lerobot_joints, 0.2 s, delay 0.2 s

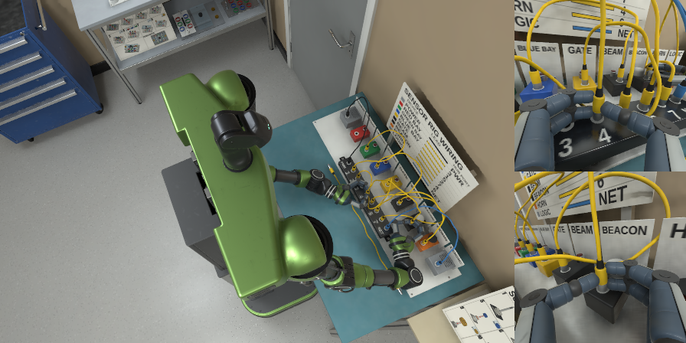R joints 22 13 46 83 -96 -28, 581 -177 911, 80 60 -8, 60 -80 -1, 7, tips 0 -10 125, 12 14 131, -12 14 130. L joints -21 -13 75 115 -43 -35, 489 -8 906, 94 -33 -8, -34 -94 -3, 6, tips 0 9 124, 12 -15 130, -12 -15 131. Torso joints 749. Base. Camera 8 -379 2434, 6 40 -92, 92 -39 -11
{"right_j1.pos": 21.7, "right_j2.pos": 12.8, "right_j3.pos": 46.5, "right_j4.pos": 82.8, "right_j5.pos": -95.7, "right_j6.pos": -28.0, "right_grip.pos": 5, "right_thumb_x.pos": 0.0, "right_thumb_y.pos": -9.5, "right_thumb_z.pos": 124.5, "right_index_x.pos": 11.5, "right_index_y.pos": 13.9, "right_index_z.pos": 131.0, "right_middle_x.pos": -11.5, "right_middle_y.pos": 14.3, "right_middle_z.pos": 130.1, "left_j1.pos": -21.4, "left_j2.pos": -12.6, "left_j3.pos": 75.0, "left_j4.pos": 115.0, "left_j5.pos": -43.0, "left_j6.pos": -34.6, "left_grip.pos": 5, "left_thumb_x.pos": 0.0, "left_thumb_y.pos": 8.8, "left_thumb_z.pos": 124.0, "left_index_x.pos": 11.5, "left_index_y.pos": -15.0, "left_index_z.pos": 130.4, "left_middle_x.pos": -11.5, "left_middle_y.pos": -14.6, "left_middle_z.pos": 130.7, "t1.pos": 749.0, "forward.pos": 0.0, "left.pos": 0.0, "turn_left.pos": 0.0}

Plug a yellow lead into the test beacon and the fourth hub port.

{"right_j1.pos": 21.6, "right_j2.pos": 12.3, "right_j3.pos": 47.7, "right_j4.pos": 83.0, "right_j5.pos": -95.8, "right_j6.pos": -27.1, "right_grip.pos": 0, "right_thumb_x.pos": 0.0, "right_thumb_y.pos": 2.1, "right_thumb_z.pos": 117.9, "right_index_x.pos": 11.5, "right_index_y.pos": -0.6, "right_index_z.pos": 122.4, "right_middle_x.pos": -11.5, "right_middle_y.pos": 0.5, "right_middle_z.pos": 122.1, "left_j1.pos": -21.6, "left_j2.pos": -12.0, "left_j3.pos": 72.9, "left_j4.pos": 116.4, "left_j5.pos": -43.3, "left_j6.pos": -36.1, "left_grip.pos": 0, "left_thumb_x.pos": 0.0, "left_thumb_y.pos": -0.6, "left_thumb_z.pos": 118.5, "left_index_x.pos": 11.5, "left_index_y.pos": -1.9, "left_index_z.pos": 122.9, "left_middle_x.pos": -11.5, "left_middle_y.pos": -1.9, "left_middle_z.pos": 123.6, "t1.pos": 748.1, "forward.pos": 0.0, "left.pos": -0.1, "turn_left.pos": 0.0}
